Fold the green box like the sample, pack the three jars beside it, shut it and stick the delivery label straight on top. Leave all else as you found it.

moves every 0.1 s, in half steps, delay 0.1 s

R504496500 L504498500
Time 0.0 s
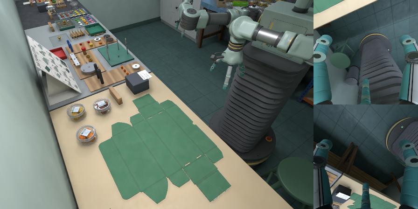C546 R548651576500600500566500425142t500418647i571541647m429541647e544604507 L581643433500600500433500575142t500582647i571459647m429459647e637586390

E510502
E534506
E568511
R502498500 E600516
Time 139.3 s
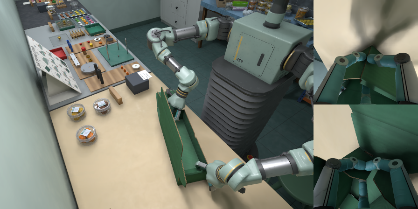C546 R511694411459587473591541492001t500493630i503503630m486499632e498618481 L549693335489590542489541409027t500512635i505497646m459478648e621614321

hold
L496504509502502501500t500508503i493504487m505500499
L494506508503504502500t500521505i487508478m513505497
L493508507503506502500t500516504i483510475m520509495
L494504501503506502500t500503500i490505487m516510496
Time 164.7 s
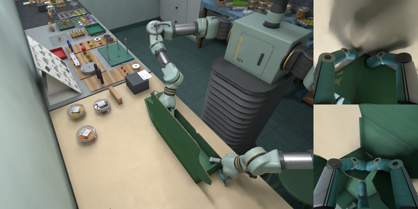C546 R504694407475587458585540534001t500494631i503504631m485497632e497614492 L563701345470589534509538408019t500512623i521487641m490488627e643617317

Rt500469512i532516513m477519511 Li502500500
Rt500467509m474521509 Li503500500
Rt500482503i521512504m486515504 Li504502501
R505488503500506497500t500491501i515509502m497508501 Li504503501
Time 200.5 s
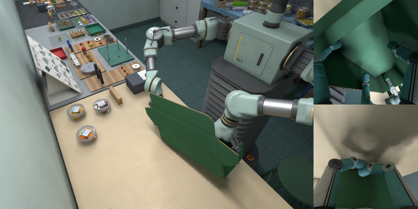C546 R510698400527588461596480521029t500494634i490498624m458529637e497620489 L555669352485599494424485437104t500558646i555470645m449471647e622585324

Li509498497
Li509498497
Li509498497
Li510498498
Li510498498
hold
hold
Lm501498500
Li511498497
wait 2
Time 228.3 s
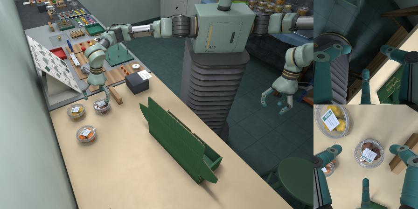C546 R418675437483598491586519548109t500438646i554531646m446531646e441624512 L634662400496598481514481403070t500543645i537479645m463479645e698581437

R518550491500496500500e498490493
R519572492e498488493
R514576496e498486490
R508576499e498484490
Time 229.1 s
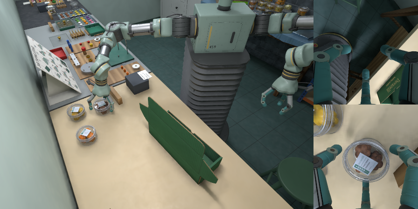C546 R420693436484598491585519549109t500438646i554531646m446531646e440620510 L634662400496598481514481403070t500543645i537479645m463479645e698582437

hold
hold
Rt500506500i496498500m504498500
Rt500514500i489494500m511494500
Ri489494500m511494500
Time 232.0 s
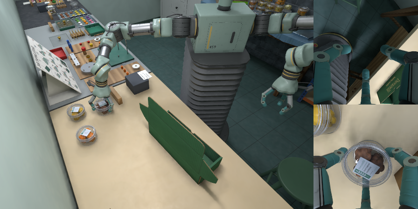C546 R420694436484598491585518549084t500450647i544526647m457525647e440620509 L634662400496598481514481403070t500543645i537479645m463479645e698581437

Ri489490498m506496499
R502490501t500509499
R502478501i488489498
R502448501t500510499m507495500
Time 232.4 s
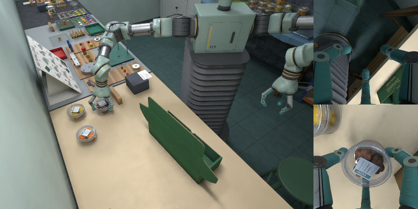C546 R420694436484598491585518549084t500451647i544526647m457525646e440620509 L634662400496598481514481403070t500543645i537479645m463479645e698581437

R502418501
R503392503499498502500i487488497
R506384499t500510498
R520390491500496500500m508494499
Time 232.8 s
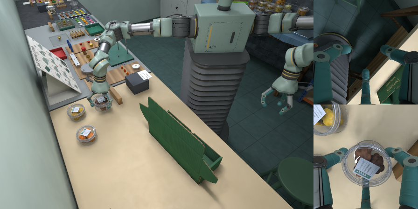C546 R420682436483598490585519549084t500451647i544526647m457525647e440618512 L634662400496598481514481403070t500543645i537479645m463479645e698581437

R538408479500496500500i486487497
R567436461500492500500t500510499
R592460446500488500500m509494499
R613480439500486500500i485487497
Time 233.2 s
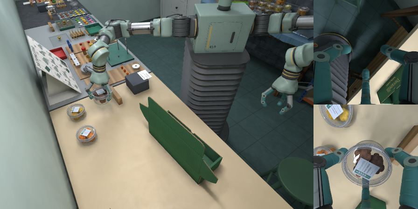C546 R427668432484598490583519552083t500451646i543526647m457525647e439615507 L634662400496598481514481403070t500543645i537479645m463479645e698581437

R622490444500486500500i485486497
R624494461501488498500t500511499m510494498
R622496483501490498500
R618496510i484486496
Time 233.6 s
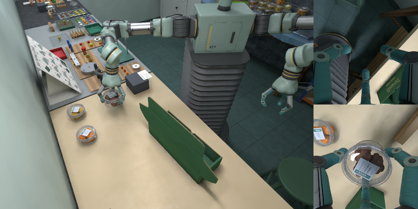C546 R445667423484598489579519558083t500451646i544525647m457525647e439612498 L634662400496598481514481403070t500543645i537479645m463479645e698581437

R615496533501496498500
R612496549t500511500m510494499
R611496556503498497500t500512500i483485497
R608496551i483485496m511493498
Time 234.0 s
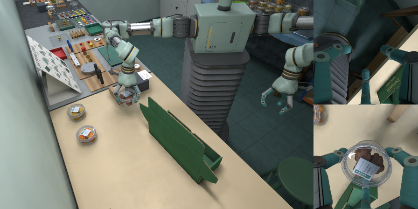C546 R461667426485598489578519560083t500451646i543525646m457525646e439612496 L634662400496598481514481403070t500543645i537479645m463479645e698581437

R604496537i482485496
R598498512
R593498483t500513499e514470406 Le497502497
R586498451500500500500i481485496m512493499e524458381
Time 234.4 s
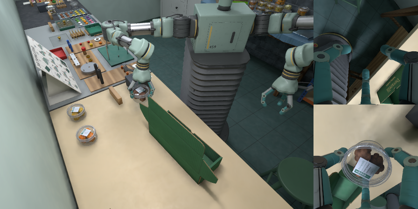C546 R478667432486598490578518560083t500451647i543525646m457524646e440610491 L634662400496598481514481403070t500543645i537479645m463479645e698581437

R580496426499500502500i481484496e531456369
R577496413t500514499e544460363
R579498405497500500500t500514498
R582500399497500500500i480484495
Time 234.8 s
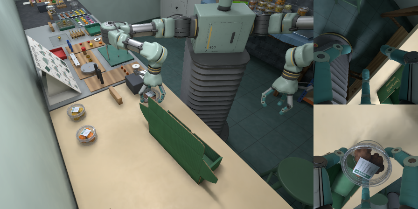C546 R492667421485598490578518560083t500451647i543525647m457525647e446603466 L634662399496598481514481403070t500543645i537479645m463479645e698581437

R582500392m513493498
R586498387i479483495m513492498
R588498384t500514498
R590498382
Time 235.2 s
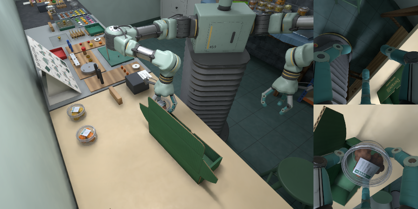C546 R503668405485598489578519560083t500451647i543525646m457525647e454601451 L634662400496598481514481403070t500543645i537479645m463479645e698581437

R588498381
R588498381i478483495m514492498
R588498381i478482495e611496407
R588498381
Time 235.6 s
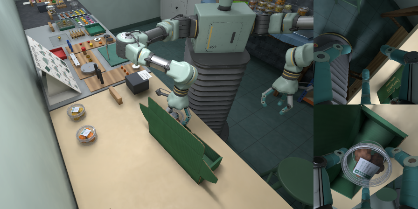C546 R519668384485598489578518560083t500451647i543525646m457525647e474600429 L634662400496598481514481403070t500543645i537479645m463479645e698581437

R588500381i477482494
R588498381t500515498m515491497
R583498387497500500500
R560498420
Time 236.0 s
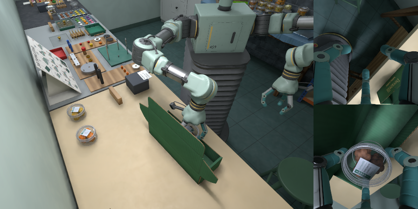C546 R531669366485598489578518560083t500451647i543525647m457525647e488600420 L634662400496598481514481403070t500543645i537479645m463479645e698581437

R535496456i476481494
R511496486
R501496498
Ri475481493m516491497
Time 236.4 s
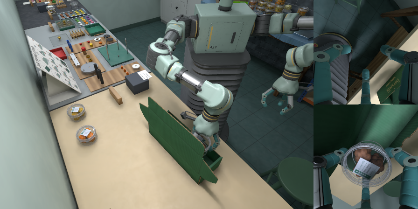C546 R539669356485598489578519560082t500451647i543525647m457525647e500601414 L634662400496598481514481403070t500543645i537479645m463479645e698581438

hold
hold
R499528502t500516498
R499558504500498500500i474480493
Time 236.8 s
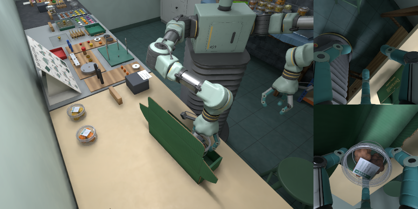C546 R539669356485598488578519560082t500451647i543525647m457525647e500601414 L634662400496598481514481403070t500543645i537479645m463479645e698581438

R499580504
R499584504m517490497
R500578503
R499572504i473480493
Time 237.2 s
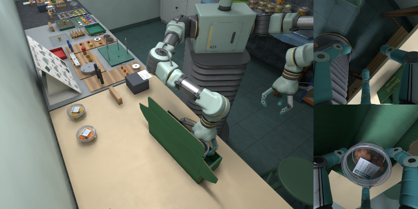C546 R539681356485598489577519561082t500451647i543525647m457524647e501610414 L634662400496598481514481403070t500543645i537479645m463479645e698581438

R499564504i473480492
R500556503
R499538502i473479492
Rt500517498m518490497
